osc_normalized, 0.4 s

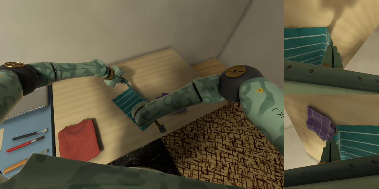R 428 -27 892, 55 -28 -78, -61 50 -61, 2. L 601 185 891, 38 -49 -79, 61 -50 61, 2. Base. Head 8 54. Camera 111 10 1457, 58 8 -81, 14 -99 0

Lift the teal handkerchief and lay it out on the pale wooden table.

[-0.178, 0.149, -0.176, -0.037, -0.037, -0.021, 1.00, -0.160, 0.141, -0.177, -0.041, -0.043, -0.017, 1.00, 0.000, 0.000, 0.000, 0.000, 0.000]
